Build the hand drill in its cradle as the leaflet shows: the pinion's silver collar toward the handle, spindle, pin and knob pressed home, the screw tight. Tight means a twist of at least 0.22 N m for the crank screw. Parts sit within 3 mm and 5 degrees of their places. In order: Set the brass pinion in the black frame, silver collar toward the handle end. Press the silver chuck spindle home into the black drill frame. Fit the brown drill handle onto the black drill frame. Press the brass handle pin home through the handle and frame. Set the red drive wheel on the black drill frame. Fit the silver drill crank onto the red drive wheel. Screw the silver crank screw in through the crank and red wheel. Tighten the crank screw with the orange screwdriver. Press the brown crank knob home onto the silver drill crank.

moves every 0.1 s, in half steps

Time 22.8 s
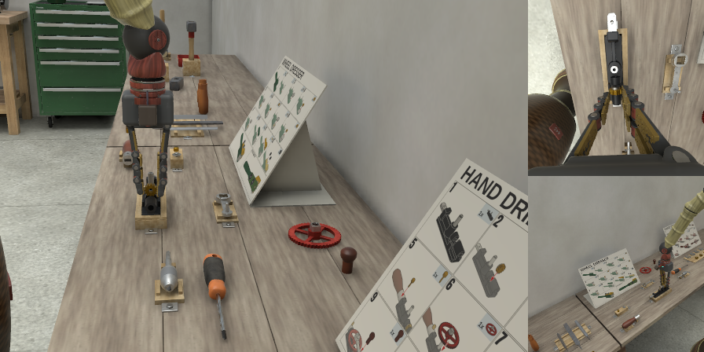C520 R447599508500600500599500517025e401444469

R499508497
R499508497
R499508497
R499506497
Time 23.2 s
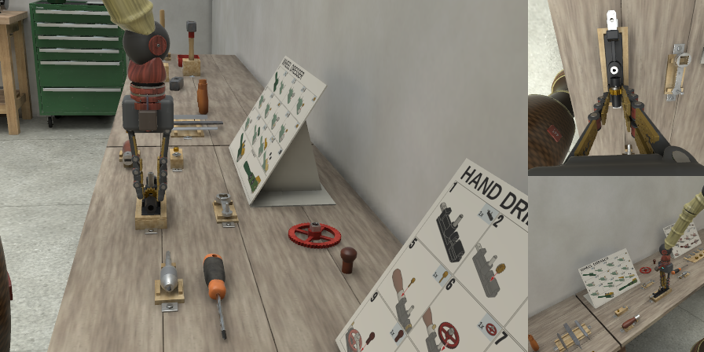C520 R447601508500600500599500517025e402445470

R499506497
R499506497
R499506497
R501504498
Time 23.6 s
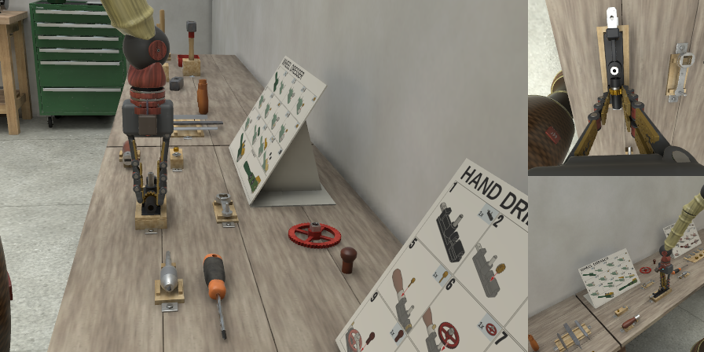C520 R447603508500600500599500517025e403447471

hold
R499496497
hold
R499496497502500501509
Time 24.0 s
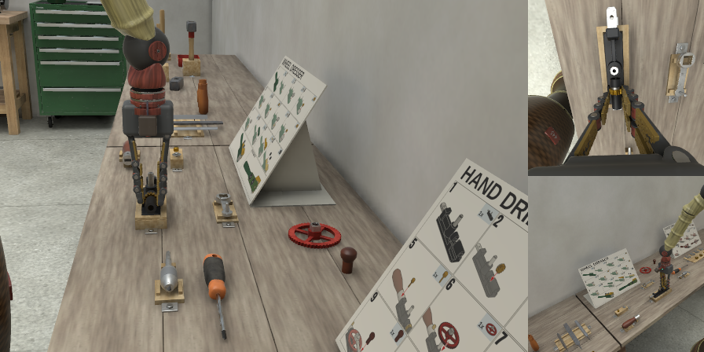C520 R447603508500600500599500517025e404447471

hold
hold
hold
hold
